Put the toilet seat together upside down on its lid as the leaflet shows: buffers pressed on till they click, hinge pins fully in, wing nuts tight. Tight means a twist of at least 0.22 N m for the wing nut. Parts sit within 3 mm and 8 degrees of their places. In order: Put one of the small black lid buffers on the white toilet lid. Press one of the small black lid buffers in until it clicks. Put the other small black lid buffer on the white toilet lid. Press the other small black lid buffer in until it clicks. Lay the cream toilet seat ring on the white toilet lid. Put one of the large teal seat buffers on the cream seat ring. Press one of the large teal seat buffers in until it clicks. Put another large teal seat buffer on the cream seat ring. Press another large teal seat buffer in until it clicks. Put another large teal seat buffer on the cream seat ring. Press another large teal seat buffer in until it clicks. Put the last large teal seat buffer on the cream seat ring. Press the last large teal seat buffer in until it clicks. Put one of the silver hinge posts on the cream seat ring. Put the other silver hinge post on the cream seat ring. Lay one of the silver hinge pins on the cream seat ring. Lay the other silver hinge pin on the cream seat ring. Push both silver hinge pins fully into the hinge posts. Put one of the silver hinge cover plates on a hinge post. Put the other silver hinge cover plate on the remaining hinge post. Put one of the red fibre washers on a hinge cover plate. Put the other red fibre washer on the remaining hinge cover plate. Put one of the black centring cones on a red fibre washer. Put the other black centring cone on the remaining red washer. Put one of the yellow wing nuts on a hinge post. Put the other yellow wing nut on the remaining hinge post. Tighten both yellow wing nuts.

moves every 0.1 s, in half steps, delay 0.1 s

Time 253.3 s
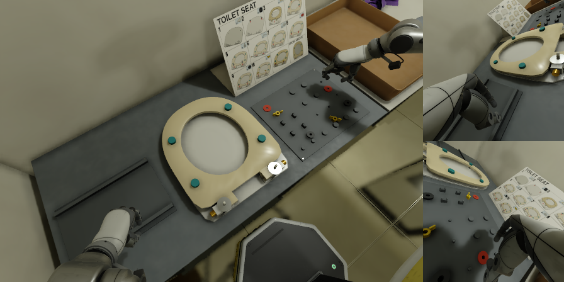C563 R615664399499600500404499528026t515522622i517580623m507547580r490543572e693579333 L445652264500600500507500400005t516465635i517435635m507453581r489457571e462593153

hold
hold
hold
R499520497
R498542499499500497500
R498550499
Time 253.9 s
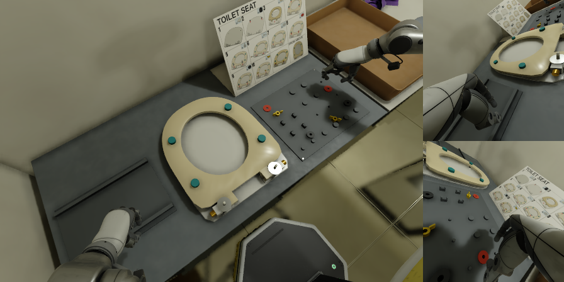C563 R614666399500600500404500528026t515521622i517580623m507547580r490543572e692580333 L445652264500600500507500400005t516465635i517435635m507453581r489457571e462593153

R498548499
R499536497
R501522498
R501510498
hold
